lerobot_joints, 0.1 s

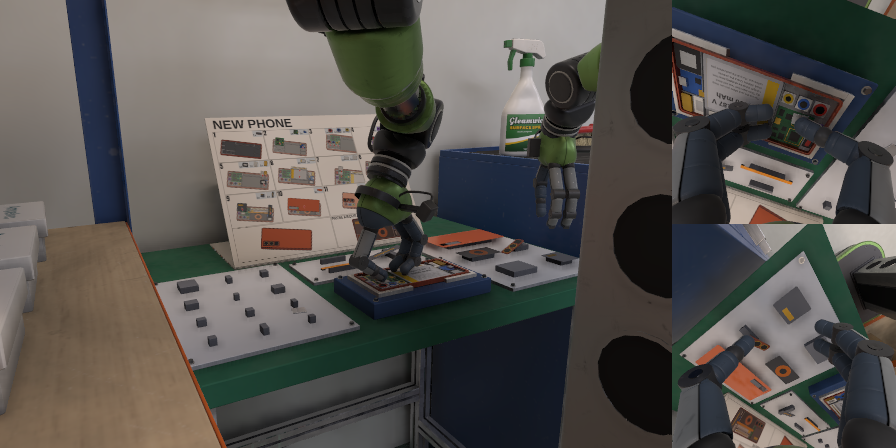R joints 13 -32 109 -17 -40 -153, 297 -292 86, 0 0 -100, -86 50 0, 66, tips 0 -42 145, 12 41 147, -12 41 147. L joints -44 -7 81 -17 -102 -33, 298 41 25, 3 -14 -99, -22 97 -14, 21, tips 0 19 129, 12 -19 130, -12 -19 131. Torso joints 824. Base. Camera -282 428 271, 87 -44 -23, -46 -89 -2
{"right_j1.pos": 13.0, "right_j2.pos": -31.9, "right_j3.pos": 109.0, "right_j4.pos": -17.1, "right_j5.pos": -39.7, "right_j6.pos": -153.3, "right_grip.pos": 52, "right_thumb_x.pos": 0.0, "right_thumb_y.pos": -42.0, "right_thumb_z.pos": 145.3, "right_index_x.pos": 11.5, "right_index_y.pos": 41.5, "right_index_z.pos": 147.0, "right_middle_x.pos": -11.5, "right_middle_y.pos": 40.7, "right_middle_z.pos": 147.0, "left_j1.pos": -43.8, "left_j2.pos": -6.6, "left_j3.pos": 81.2, "left_j4.pos": -17.3, "left_j5.pos": -101.7, "left_j6.pos": -32.8, "left_grip.pos": 17, "left_thumb_x.pos": 0.0, "left_thumb_y.pos": 19.2, "left_thumb_z.pos": 128.7, "left_index_x.pos": 11.5, "left_index_y.pos": -18.9, "left_index_z.pos": 130.5, "left_middle_x.pos": -11.5, "left_middle_y.pos": -19.2, "left_middle_z.pos": 130.8, "t1.pos": 824.2, "forward.pos": 0.0, "left.pos": 0.0, "turn_left.pos": 0.0}

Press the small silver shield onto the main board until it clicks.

{"right_j1.pos": 13.0, "right_j2.pos": -31.9, "right_j3.pos": 109.1, "right_j4.pos": -17.1, "right_j5.pos": -39.7, "right_j6.pos": -153.3, "right_grip.pos": 52, "right_thumb_x.pos": 0.0, "right_thumb_y.pos": -42.3, "right_thumb_z.pos": 145.3, "right_index_x.pos": 11.5, "right_index_y.pos": 41.6, "right_index_z.pos": 147.0, "right_middle_x.pos": -11.5, "right_middle_y.pos": 41.0, "right_middle_z.pos": 147.0, "left_j1.pos": -43.7, "left_j2.pos": -6.6, "left_j3.pos": 81.0, "left_j4.pos": -18.9, "left_j5.pos": -100.4, "left_j6.pos": -36.2, "left_grip.pos": 18, "left_thumb_x.pos": 0.0, "left_thumb_y.pos": 21.2, "left_thumb_z.pos": 130.7, "left_index_x.pos": 11.5, "left_index_y.pos": -19.0, "left_index_z.pos": 130.4, "left_middle_x.pos": -11.5, "left_middle_y.pos": -18.9, "left_middle_z.pos": 130.7, "t1.pos": 824.1, "forward.pos": 0.0, "left.pos": 0.0, "turn_left.pos": 0.0}
